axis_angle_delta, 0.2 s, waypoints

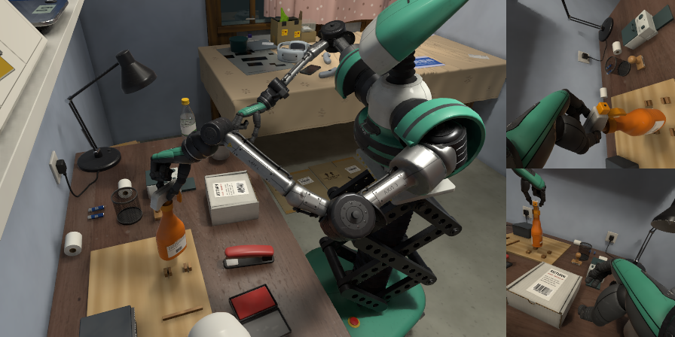R 453 -235 185, 22 45 -86, 95 8 29, 40, tips 15 19 125, 24 74 125, 6 75 126, -10 40 66, -21 39 60. L 702 142 275, 39 32 -86, -66 75 -2, 9, tips 16 -30 124, 16 -63 126, 6 -45 63, -10 -42 56, -22 -42 51. Base. Camera 595 825 821, -13 -80 -58, -99 16 0

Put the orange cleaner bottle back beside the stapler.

right position: 0.0 0.0 0.0; thumb: 0.0 0.0 0.0; index: 0.0 -0.1 0.0; middle: 0.0 0.0 0.0; ring: 0.0 0.0 0.0; little: 0.1 0.0 0.0
left position: -4.0 -1.6 0.2; rotation: -0.33 0.48 -0.81 1.2; gripper: 0.0; thumb: 0.1 -2.5 -0.9; index: 0.5 2.6 -1.1; middle: 0.0 0.0 0.0; ring: 0.0 0.1 0.1; little: 0.0 0.0 0.0
